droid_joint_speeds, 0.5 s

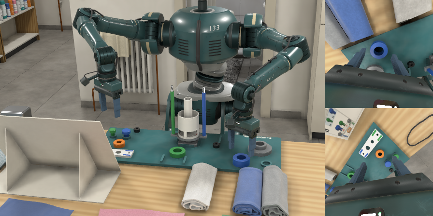R joints 119 43 -125 88 -68 77 -108, 512 -266 166, 0 1 -100, -59 -81 -1, 73. L joints 98 32 -112 73 102 -74 5, 561 209 73, 0 0 -100, -55 -83 0, 74. Torso joints 413. Base. Camera 2061 303 886, -89 -22 -40, -22 98 -4

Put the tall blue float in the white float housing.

[0.00, 0.00, 0.00, 0.00, 0.00, 0.00, 0.00, 0.34, -0.06, 0.00, -0.01, 0.00, -0.03, 0.05, 0.01, 0.33, 0.000, 0.000, 0.000, 0.000]
